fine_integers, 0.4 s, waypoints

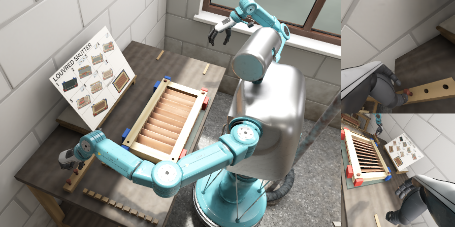R 342 -360 234, 1 0 -100, 87 50 0, 48, tips 15 15 124, 21 78 125, 4 78 125. L 675 480 73, 0 0 -100, -91 -42 0, 15, tips 15 -26 124, 15 -68 125, 6 -44 74. Base. Camera 189 851 1040, 19 -62 -76, -93 -37 7
34221,-36026,23399,15696,27150,29,4813,1522,1526,12442,2126,7834,12529,446,7843,12519,67537,47972,7320,-26484,16887,28,1466,1539,-2596,12394,1520,-6755,12536,612,-4368,7390,0,0,0

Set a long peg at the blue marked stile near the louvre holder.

34203,-36004,23387,15697,27151,28,4817,1529,1464,12443,2129,7826,12531,448,7828,12515,67541,47975,4862,-26464,16905,25,1352,1483,-2649,12416,1513,-6584,12534,602,-4382,7416,1,6,-3
